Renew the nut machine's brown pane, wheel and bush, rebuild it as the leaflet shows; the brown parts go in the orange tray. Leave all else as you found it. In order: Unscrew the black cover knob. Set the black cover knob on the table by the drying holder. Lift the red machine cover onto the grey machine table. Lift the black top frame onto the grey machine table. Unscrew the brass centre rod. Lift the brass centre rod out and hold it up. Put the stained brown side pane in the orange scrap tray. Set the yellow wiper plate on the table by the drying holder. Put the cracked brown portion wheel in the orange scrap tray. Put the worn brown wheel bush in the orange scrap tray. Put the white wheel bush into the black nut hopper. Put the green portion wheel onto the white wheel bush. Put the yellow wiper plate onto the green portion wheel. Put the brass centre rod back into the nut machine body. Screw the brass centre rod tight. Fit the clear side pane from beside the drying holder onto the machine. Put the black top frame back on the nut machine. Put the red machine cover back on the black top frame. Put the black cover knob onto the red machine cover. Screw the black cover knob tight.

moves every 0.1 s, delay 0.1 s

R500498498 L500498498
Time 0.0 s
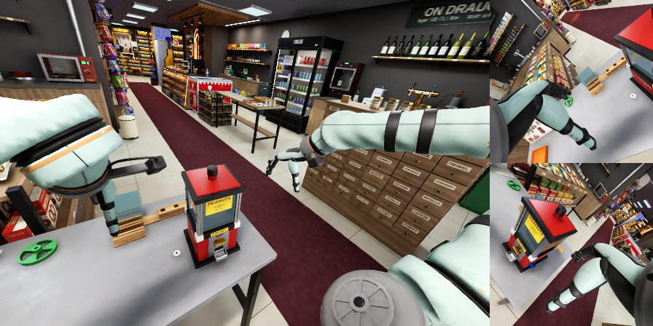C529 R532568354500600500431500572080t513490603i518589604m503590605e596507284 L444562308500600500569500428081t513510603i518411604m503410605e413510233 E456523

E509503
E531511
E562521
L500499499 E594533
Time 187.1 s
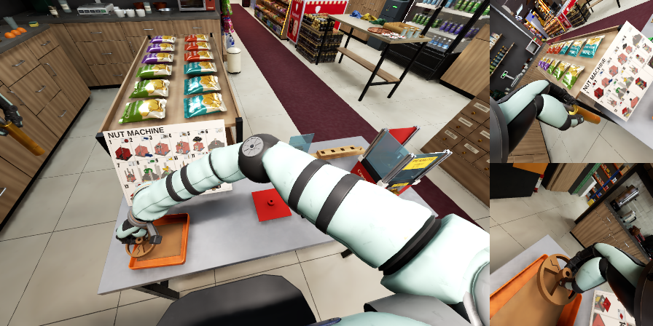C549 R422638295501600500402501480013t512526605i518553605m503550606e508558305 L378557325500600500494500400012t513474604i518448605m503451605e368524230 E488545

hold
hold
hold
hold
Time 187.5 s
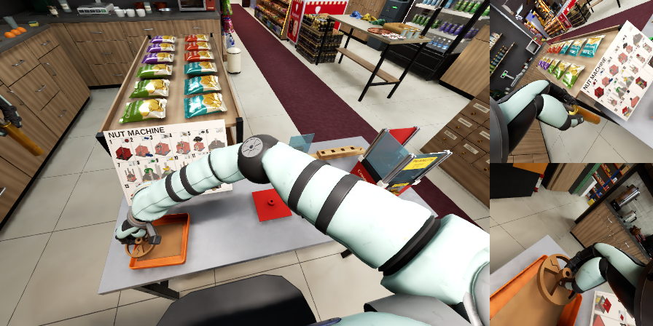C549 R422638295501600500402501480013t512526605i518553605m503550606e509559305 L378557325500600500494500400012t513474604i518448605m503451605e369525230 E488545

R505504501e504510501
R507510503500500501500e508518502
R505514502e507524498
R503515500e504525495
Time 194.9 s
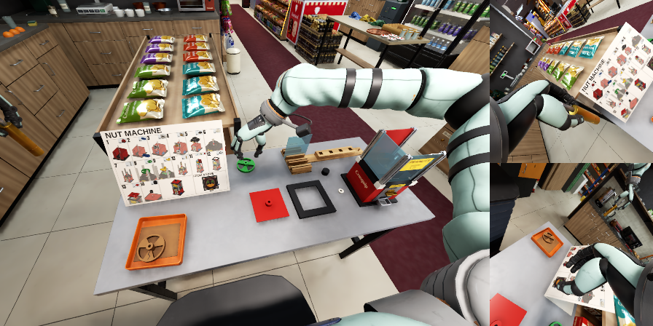C549 R503585333500600500401500486028t513519605i518560605m503559606e595533312 L378558325500600500494500400012t513475605i518448605m503451605e370525230 E488545

B500460500
B500454500
B500449500
B500444500
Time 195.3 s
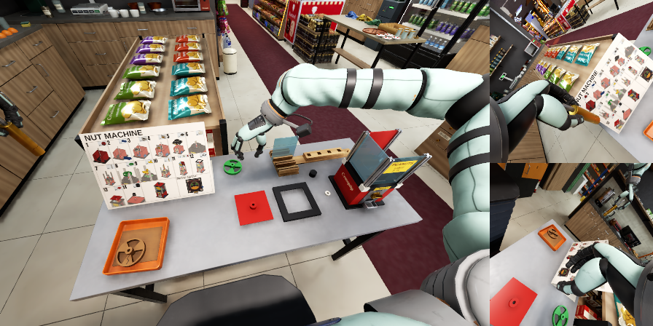C549 R503585333499600500401499486028t513519605i518560605m503559606e594533312 L378557325500600500494500400012t513475605i518448605m503451605e369525230 E488545

B500439500
B499436500
B499433500
B500431500
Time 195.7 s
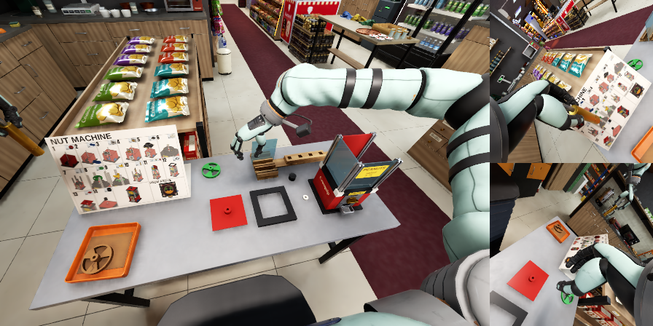C549 R503585333499600500401499486028t513519605i518560605m503559606e594533311 L378557325500600500494500400012t513475605i518448605m503451605e369525229 E488545

B500430500
B500430500
B500431500
B500432500
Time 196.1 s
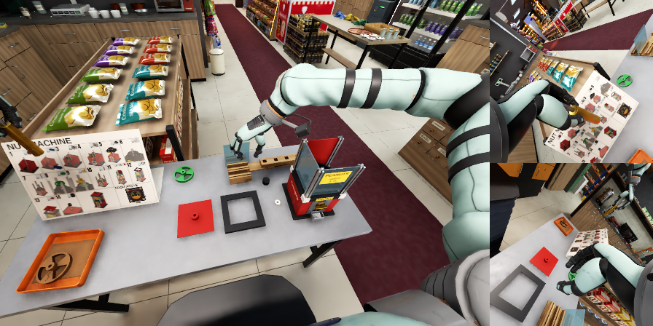C549 R502585333499600500401499486028t513519605i518560605m503559606e593533312 L377557325500600500494500400012t513475605i518448605m503451605e368525229 E488545

B500434500
B500438500
B500442500
B500446500
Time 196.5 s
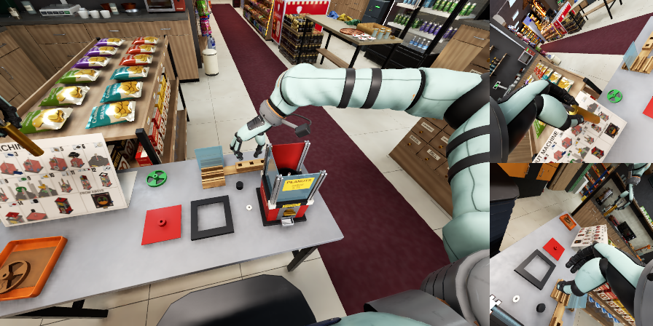C549 R502585333499600500401499486028t513519605i518560605m503559606e592533311 L377557325500600500494500400012t513475605i518448605m503451605e367525229 E488545

B499451501
B499458501
B500464500
B500471500
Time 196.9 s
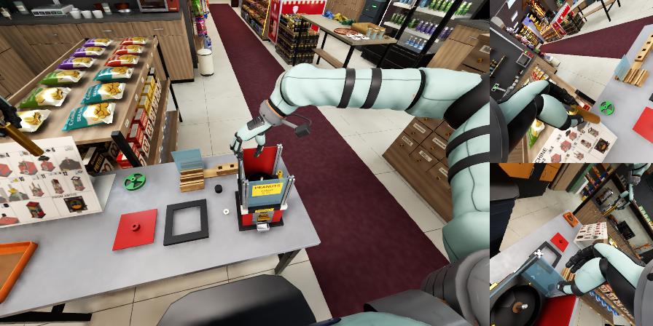C549 R502585333499600500401499486028t513519605i518560605m503559606e592533311 L377557325499600500494500400012t513475605i518448605m503451605e367525229 E488545

B500478500
B500486500
B500493500
hold
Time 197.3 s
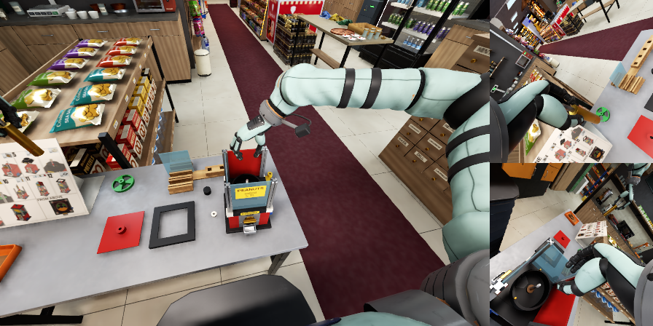C549 R502585333499600500401499486028t513519605i518560605m503559606e592533311 L377557325499600500494500400012t513475605i518448605m503451605e367525229 E488545

hold
hold
hold
hold
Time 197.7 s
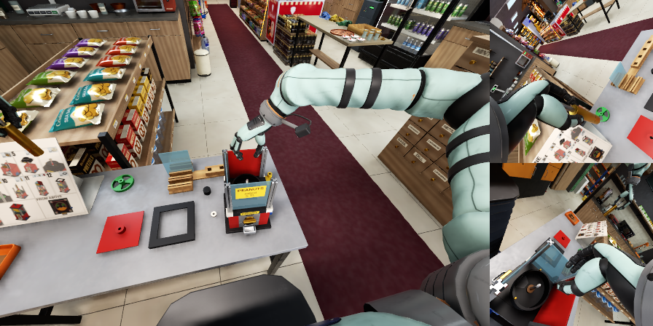C549 R503585333499600500401499486028t513519605i518560605m503559606e593533312 L377557325500600500494500400012t513475605i518448605m503451605e369525229 E488545

R503509499t500501500i500499500
R502521498
R501532498
R501538498500501500500
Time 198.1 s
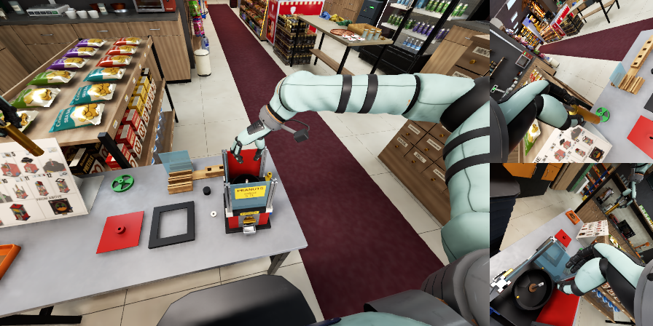C549 R502590333499600500401499486027t513519605i518559605m503559606e593536312 L377557325500600500494500400012t513475605i518448605m503451605e368525229 E488545

R501534498
R501524499
R502512499
hold
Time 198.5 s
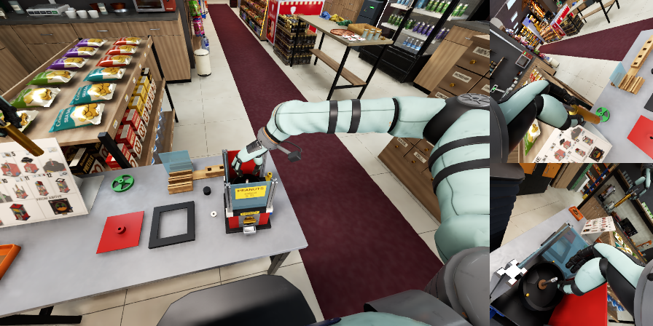C549 R503605333499600500401499487027t513519605i518559605m503559606e592544313 L377557325500600500494500400012t513475605i518448605m503451605e368525229 E488545

hold
hold
R501499499
hold
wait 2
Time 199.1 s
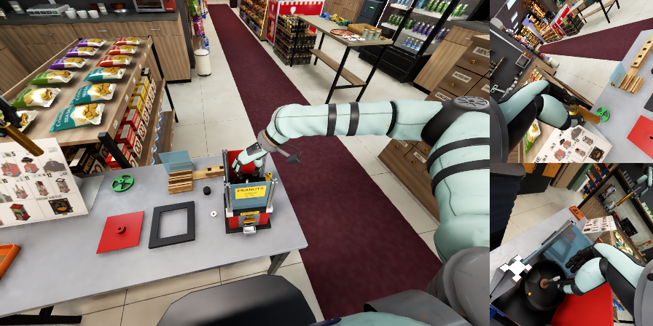C549 R503606333499600500401499487027t513519605i518559605m503559606e592545313 L377557325500600500494500400012t513475605i518448605m503451605e368525229 E488545

R500508499500500499500
R499518499
R500525499e494513503
R501530499e495516502
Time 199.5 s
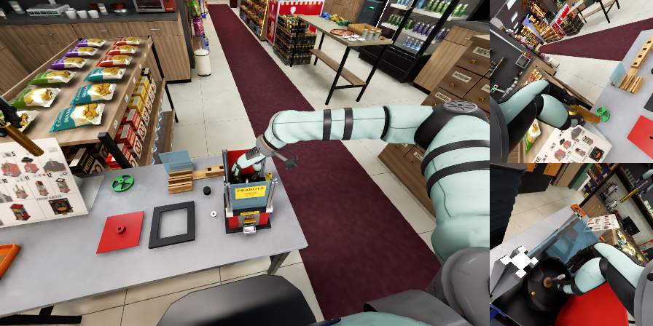C549 R502611333500600500401500487027t513519605i518559605m503559606e591547314 L377557325500600500494500400012t513475605i518448605m503451605e368525229 E488545

R502531499e494517502
R501527499e495517501
R501519499
R501512498
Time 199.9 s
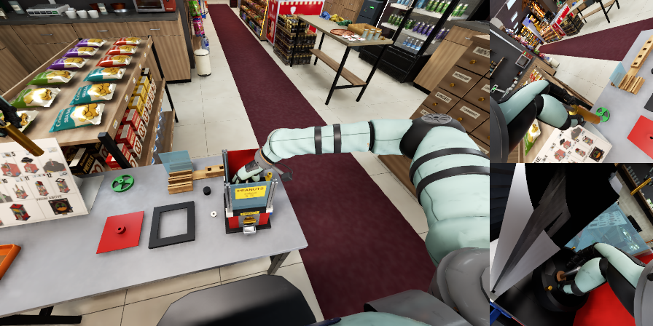C549 R502625333500600500401500487027t513519605i518559605m503559606e589554315 L377557325500600500494500400012t513475605i518448605m503451605e368525229 E488545

R501506499
hold
Rm500501500
hold
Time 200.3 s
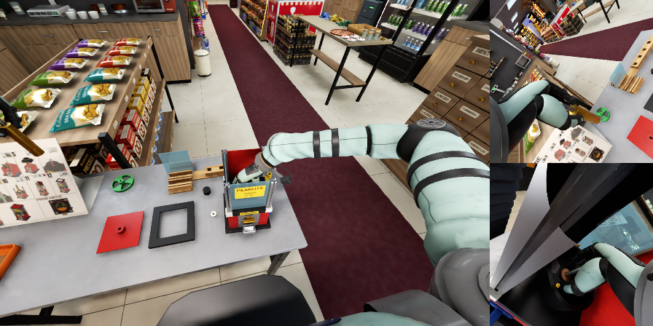C549 R502627333499600500401499487026t513520605i518559605m503558606e588556315 L377557325500600500494500400012t513475605i518448605m503451605e368525230 E488545

Rt500504500i500497500m500497500
Rt500506500i500495500m500495500
Ri500495500m500495500
Rt500507500i500495500m500494500
Rt499508499i500495500m500494500
